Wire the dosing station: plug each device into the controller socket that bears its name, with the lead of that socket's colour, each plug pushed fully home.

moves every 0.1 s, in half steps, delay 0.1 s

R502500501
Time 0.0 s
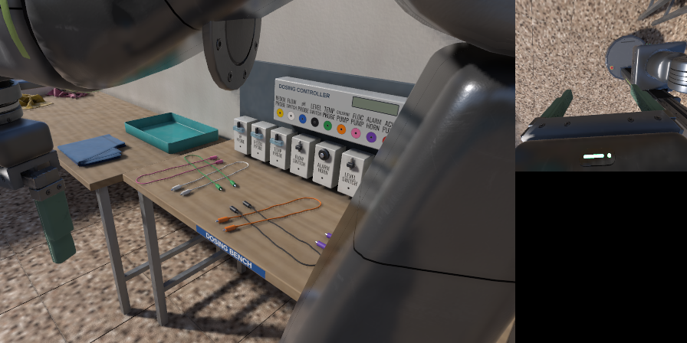C525 R437555324500600500592500461110e518489279

B501502499
B503506498
B507513495
B510519493
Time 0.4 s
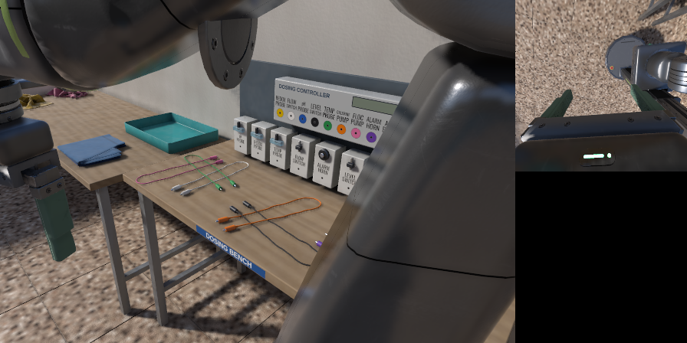C525 R436555325500600500592500461110e517489280

B513525490
B516531488
B519537486
B522542484
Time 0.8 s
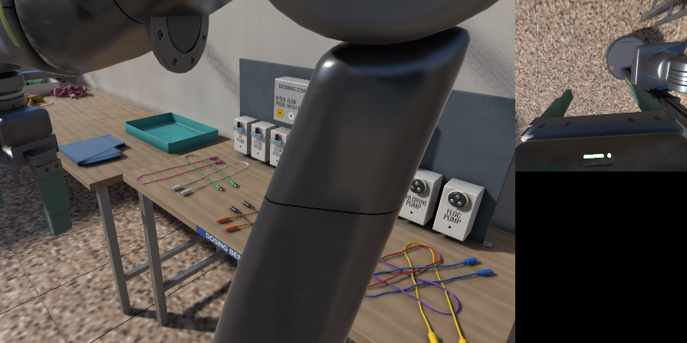C525 R430555338500600500591500458110e510489289

B525546482
B527550480
B529553478
B531557477
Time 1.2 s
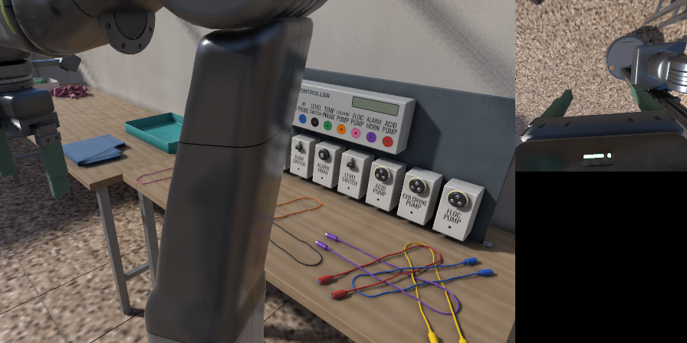C525 R419555360500600500588500453110e497489306

B532559477
B533561476
B534562475
B534563475
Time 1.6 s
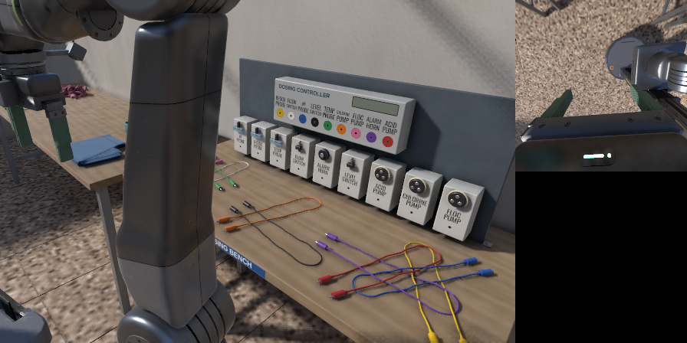C525 R406555394500600500584500446110e478489336

B534563475
B534563475
B533562476
B532560477
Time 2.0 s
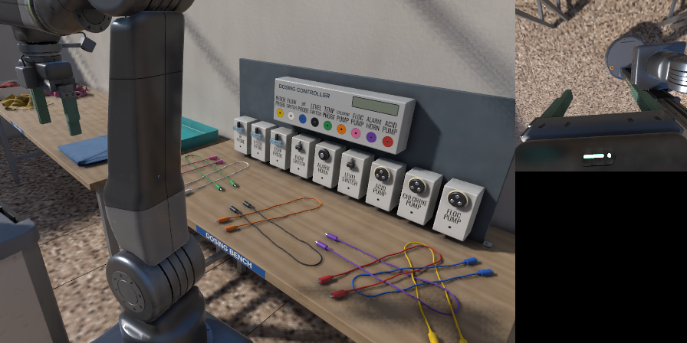C525 R398555421500600500580500440110e467489355

B531557478
B529554479
B527550480
B525546481
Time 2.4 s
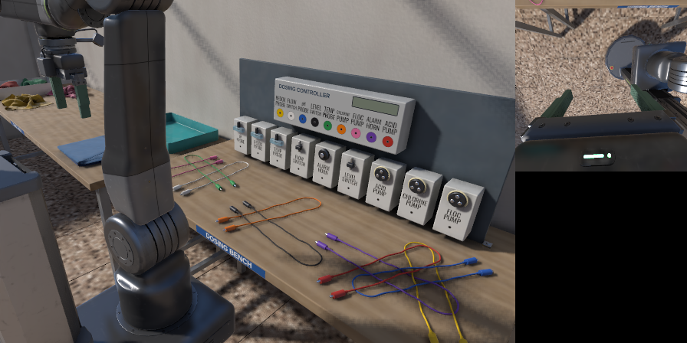C525 R391555450500600500576500435110e455489380

B522541483
B519537486
B516531488
B513526490
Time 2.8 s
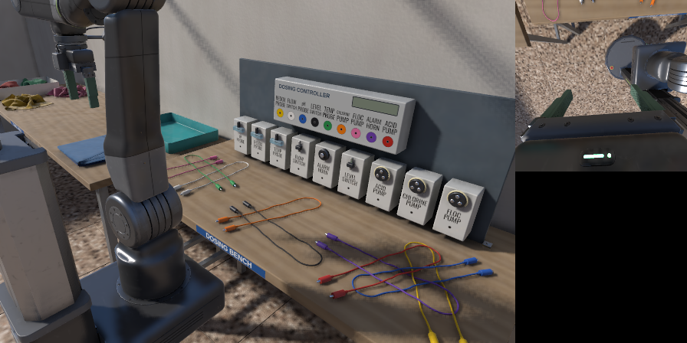C525 R387555471500600500573500432110e448489399

B510519492
B507513495
B504507497
hold
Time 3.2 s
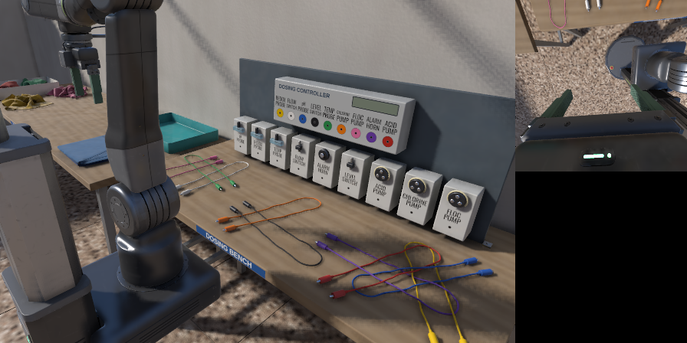C525 R386555480500600500571500430110e445489408

hold
hold
hold
hold
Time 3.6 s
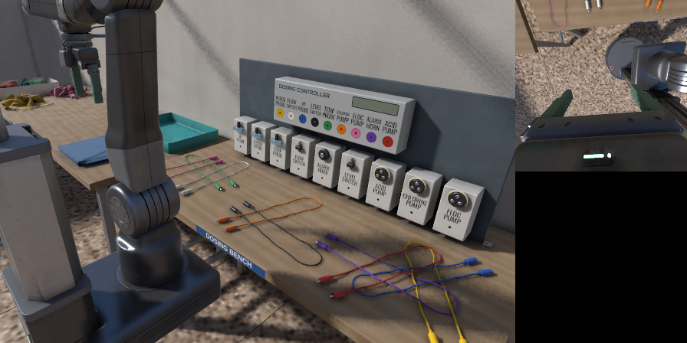C525 R386555480500600500571500430110e444489408

R502504501
R503514499e500514500
R503530499e500532500
R503542499e500542500
R502552501e499542502
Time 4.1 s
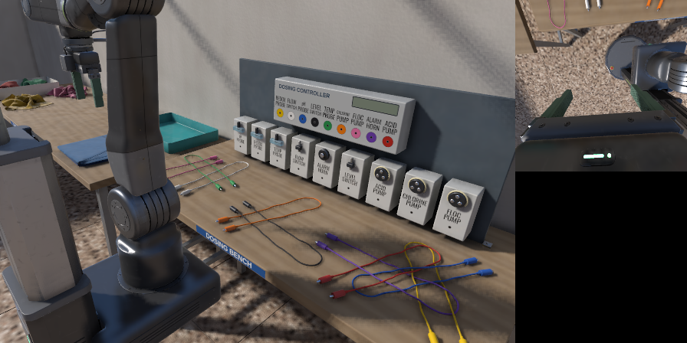C525 R386559480500600500571500430110e444492408

R502548501e500542500
R503542499e500542500
R503538499e500542500
R501538498e500542500
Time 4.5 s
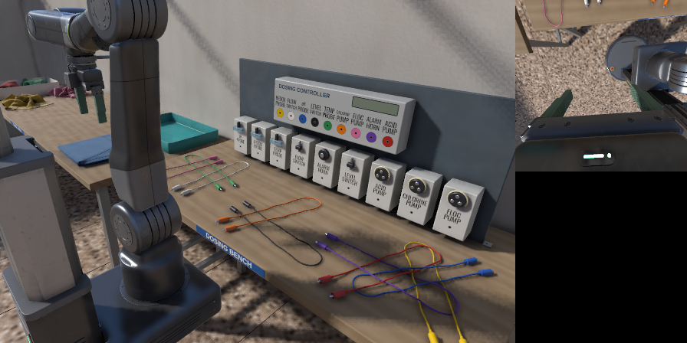C525 R386569480500600500571500430110e444501408

R500540500e500542500
R502538501e500542500
R502530501e500542500
R503514499e501526498
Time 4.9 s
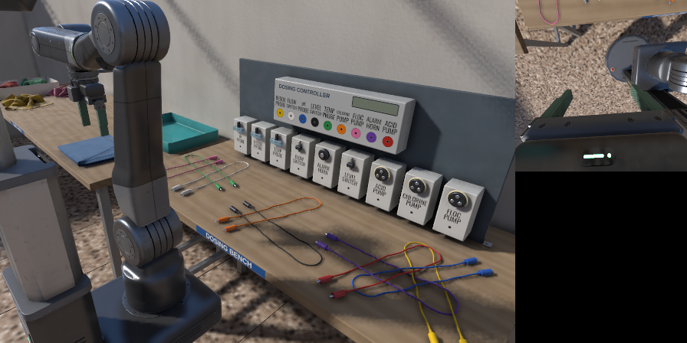C525 R386578480500600500571500430110e444510409

hold
hold
hold
hold
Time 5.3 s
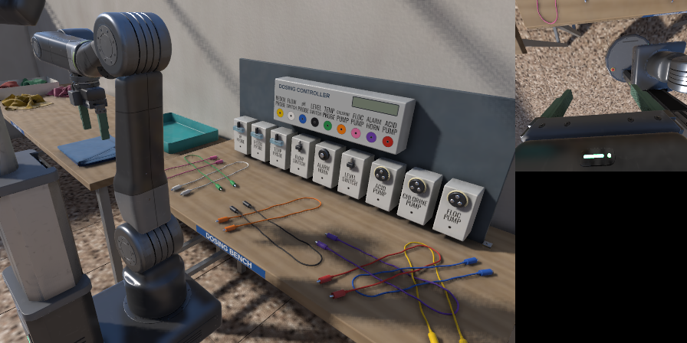C525 R386580480500600500571500430110e444513408

R509508508499506497460
R522516520498514495460
R535526535498526490460
R549536549498536484460
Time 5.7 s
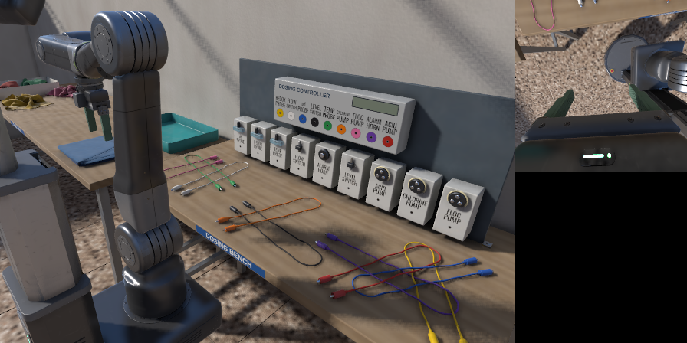C525 R389582483503600499566497425093e443513409

R563548562495544481460
R572556570494552478460
R577558574497554477500
R577558574497554477500
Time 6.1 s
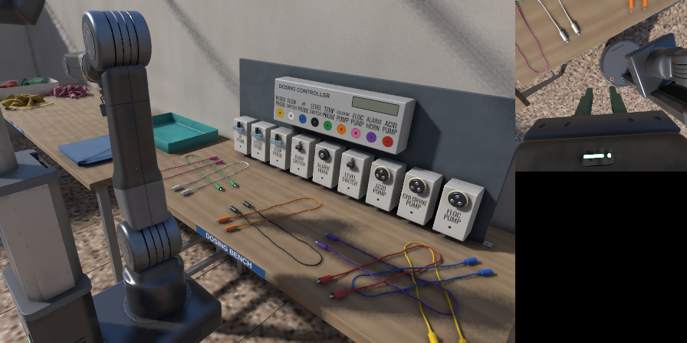C525 R403593496516598492535486407030e434513419

R578558572497554477500
R578558572497554477500
R579558570499554478500
R580560569499552476500
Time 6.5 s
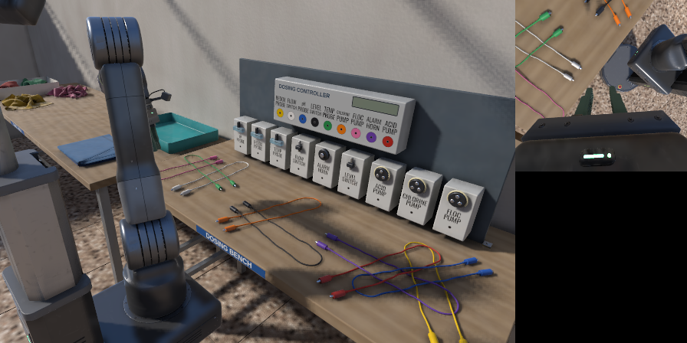C525 R419606512526594479492481402030e425516438

R580560569499552476500
R580558569499552478500
R578560566500552478500
R577560563501552477500
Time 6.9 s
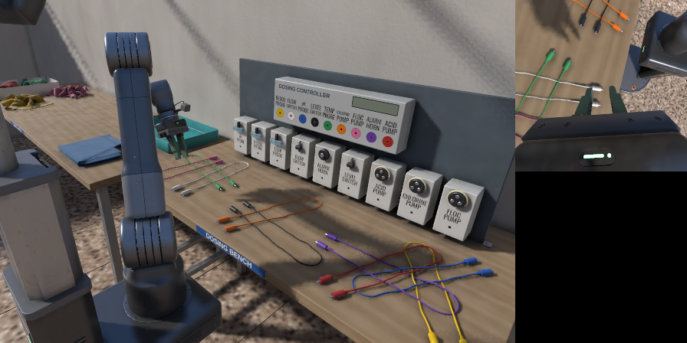C525 R437619527531589466452484414030e423524462

R576562561501552477500
R575562558500550478500
R567556546502542481500
R554548532500534485500
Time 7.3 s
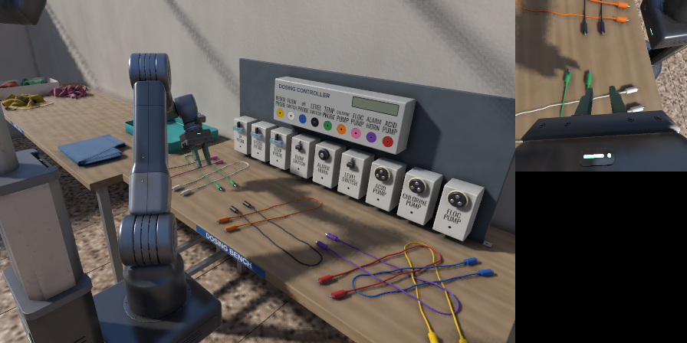C525 R453633541530584454421494439030e428538484

R534538512500522489500
R520528500502512494500
R507512494
hold
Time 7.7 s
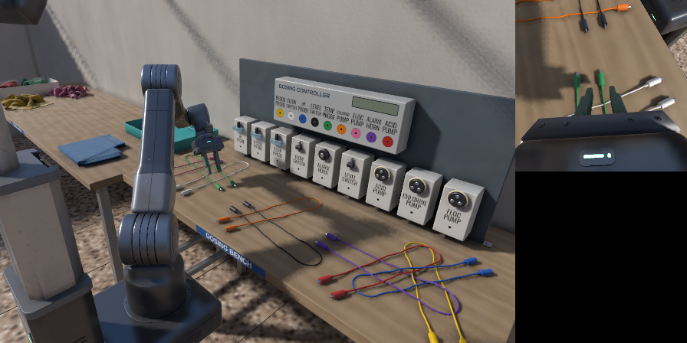C525 R460640543528582450413500451030e432547493

hold
hold
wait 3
R501498494
hold
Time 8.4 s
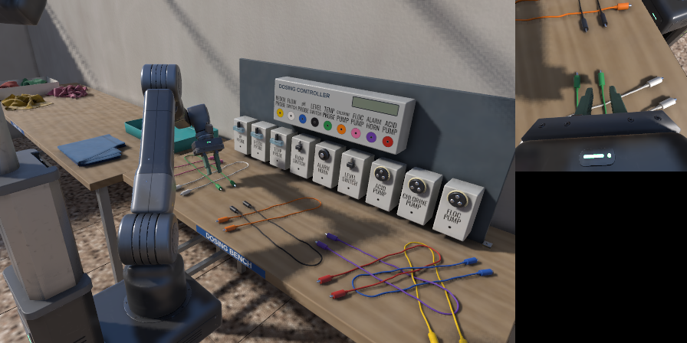C525 R460640543528582450413500451030e432546493

hold
hold
R504506491500498500500
R507516483
R513528475500498500500
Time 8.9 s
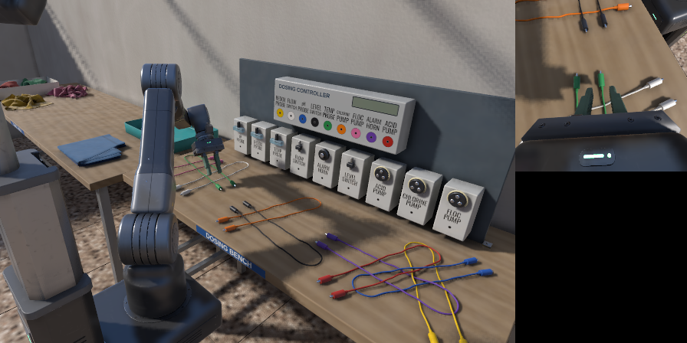C525 R460641542528582450413500451030e432546493

R515538469500498500500
R514534473
R510522481
R505510489
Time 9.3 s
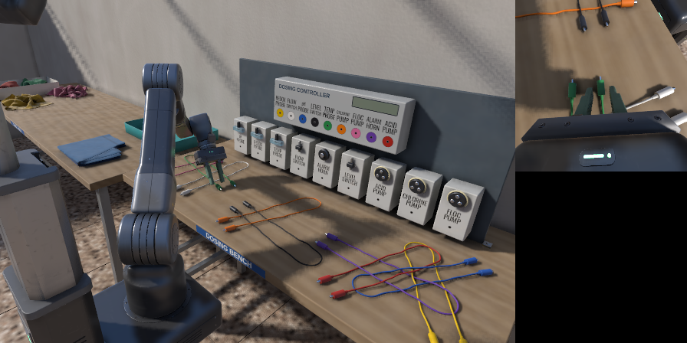C525 R463648537529582450414500450030e433546493

hold
hold
R501500498
R501502498
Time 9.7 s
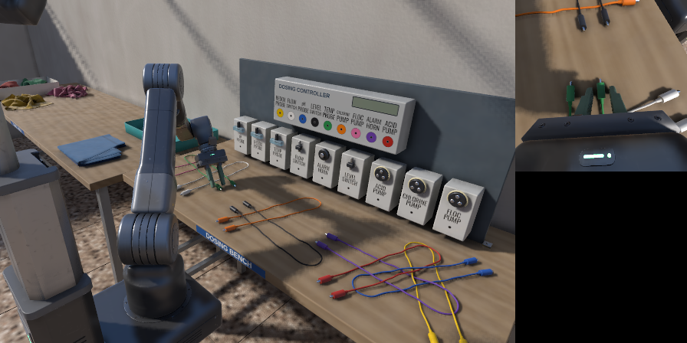C525 R464650536529582450414500450030e434546493

R501504498
R499506497
R499506497
R499506497
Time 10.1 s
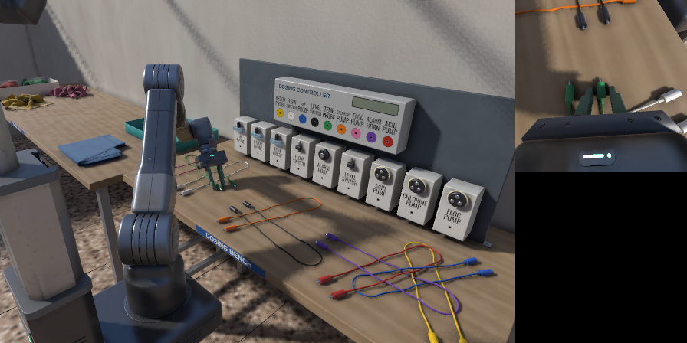C525 R464651536529582450414500450030e434547493

R499508497
R501498498
hold
hold
hold
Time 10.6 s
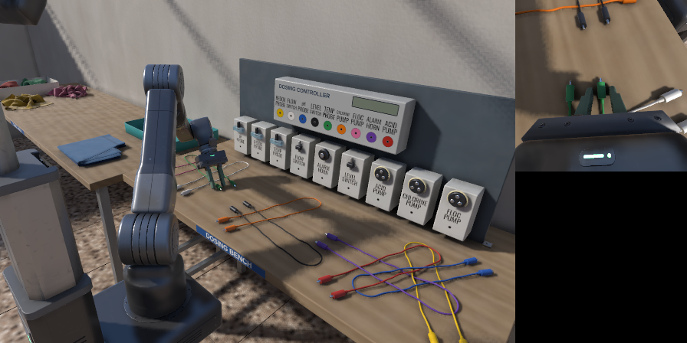C525 R464651536529582450414500450030e434547493

hold
hold
R501498494
R501498492500500500470
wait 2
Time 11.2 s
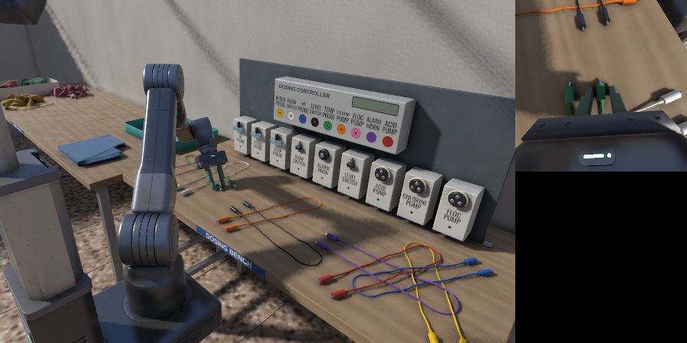C525 R464651535529582450414500450030e434546493

hold
hold
hold
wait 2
R501484498500498500500
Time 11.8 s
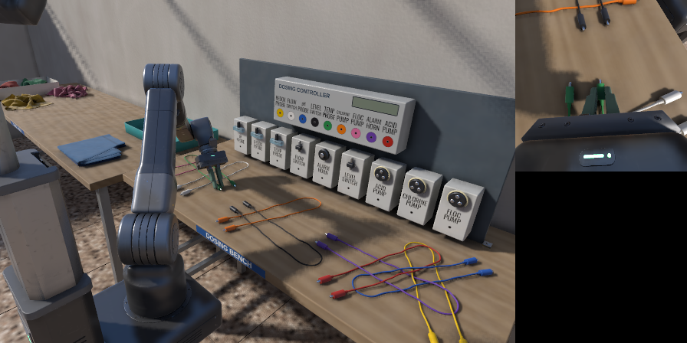C525 R464651535529582450414500450013e434546493

R504470500500494500500
R516458504502480501500
R528456512501462503500
R540460519501442503500
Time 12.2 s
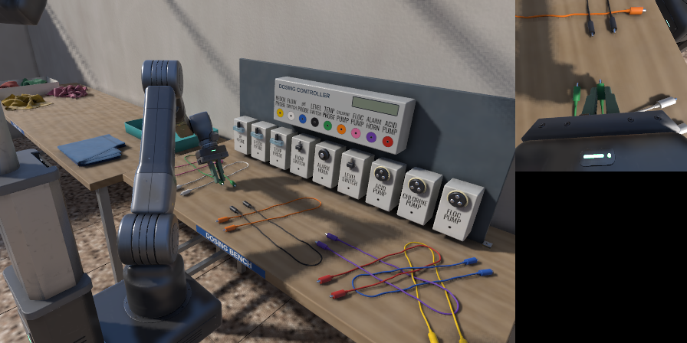C525 R466644536534582454420499440013e434543490

R550466526503430503500
R555468530503426503500
R557468531501426503500
R558472531499424502500
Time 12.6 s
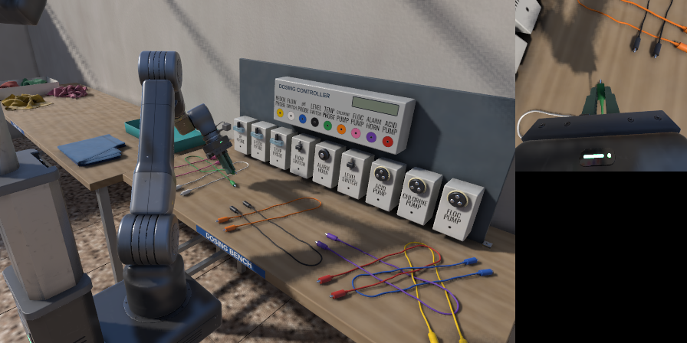C525 R477637543549584477460498408013e435537483

R560476532501424503500
R562484533501426503500
R564492534502426501500
R566498534503424499500
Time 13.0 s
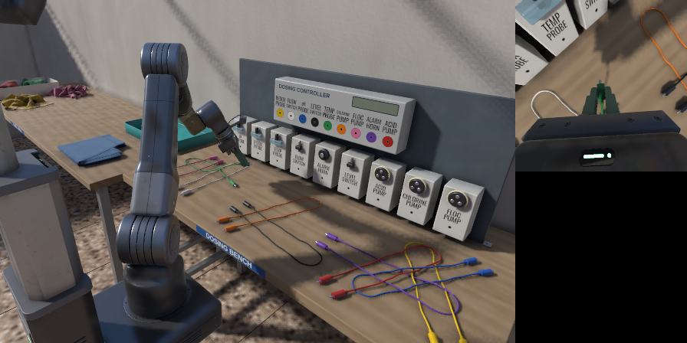C525 R490633550553585507515498401013e440531475

R564502534504426500500
R554518527505434498500
R543532521506446496500
R533528520504466495500
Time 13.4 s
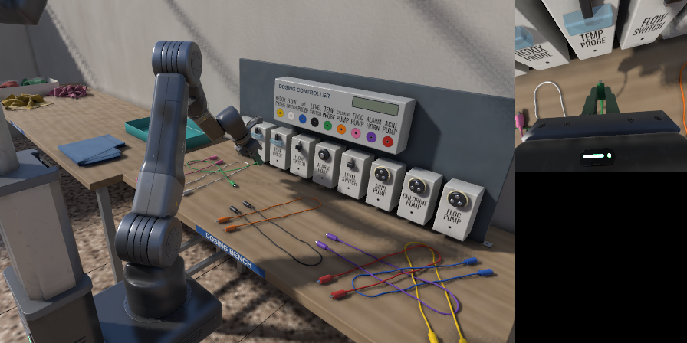C525 R503636557543583534563500422013e449530471

R526514520503484497500
R515504511
hold
hold
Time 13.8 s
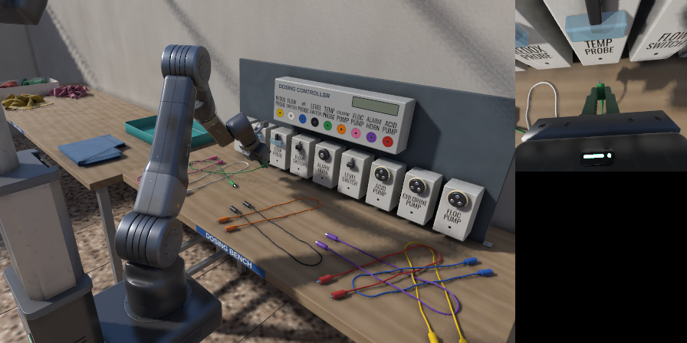C525 R508639561540582541571500430013e453532474

hold
hold
R508498506
R521498513499500502500
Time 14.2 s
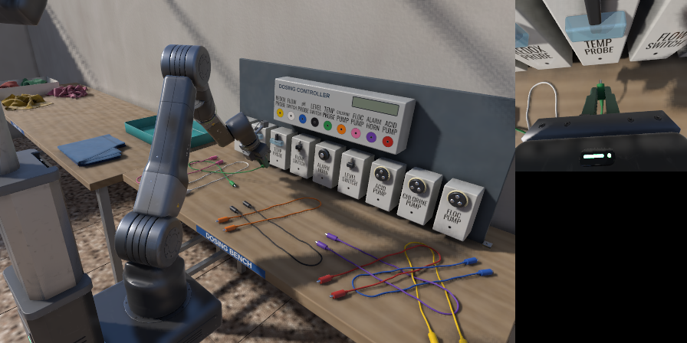C525 R508639561540582541571500430013e453532474

R525498517
R523496516
R522496516
R520496515
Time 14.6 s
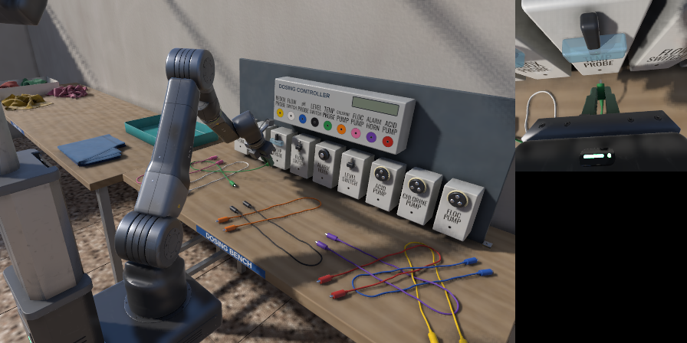C525 R513639566539583540571500430013e456535478

R516498513
R512498512
R512498512
R514498513
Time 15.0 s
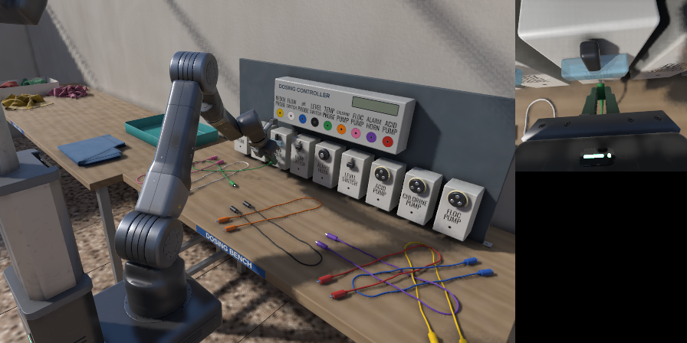C525 R516639568539583540571500430013e457537479

R518498514
R518498514
R513498510
hold
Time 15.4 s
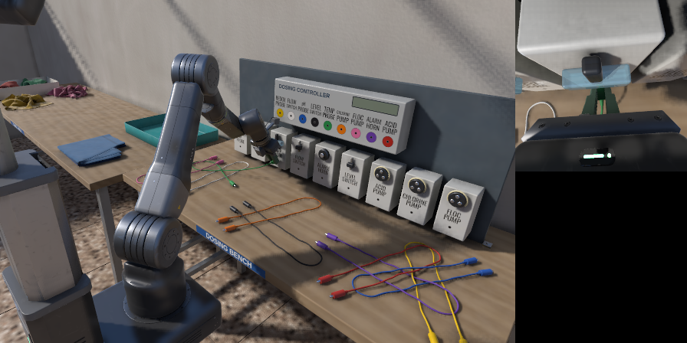C525 R517639570539583540571500430013e458538481

hold
R507498505
R503498499503500499517
R501498498
hold
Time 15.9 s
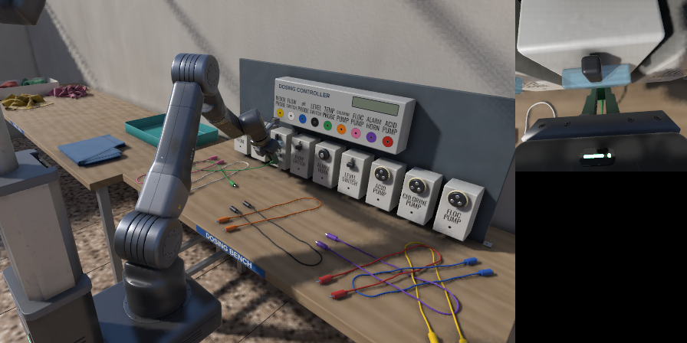C525 R517639570539583540572500430013e458538481

hold
hold
hold
hold
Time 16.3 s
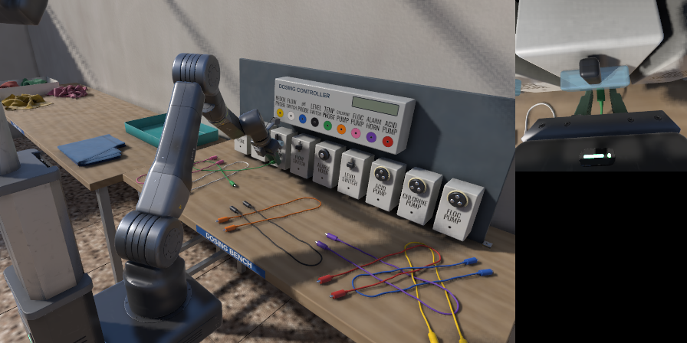C525 R518639570539583540571500430030e458538481

hold
hold
R495486491
R491474481
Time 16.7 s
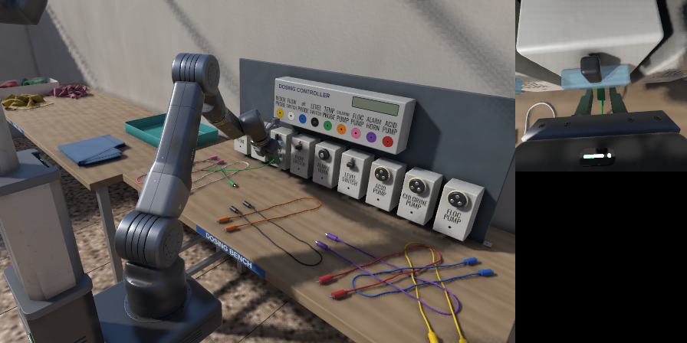C525 R518639570539583540571500430030e458538481

R488466458497492501500
R489468434495480502500
R498480408492466503500
R508494390490458504500
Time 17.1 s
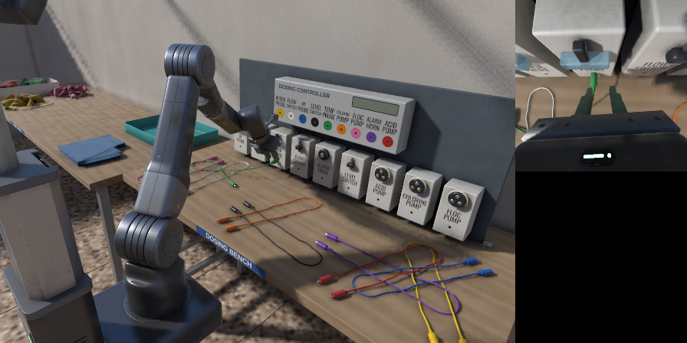C525 R515632556532585543581499441030e456529468

R514500380490454502500
R518502377491454501500
R527504379489454500500
R539504384489454500500
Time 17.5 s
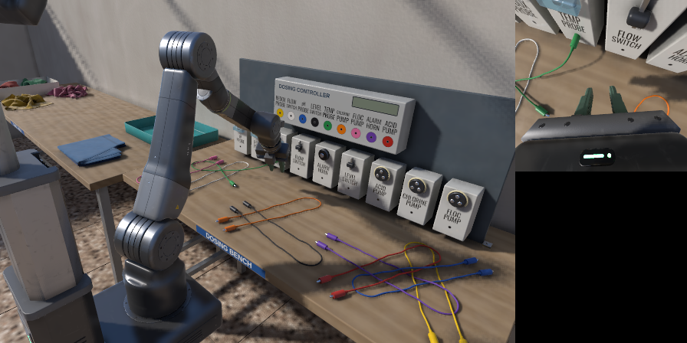C525 R519633534519587545594497467030e459523456

R550502387492454503500
R558502390496454505500
R562502394498454506500
R561504393499454506500
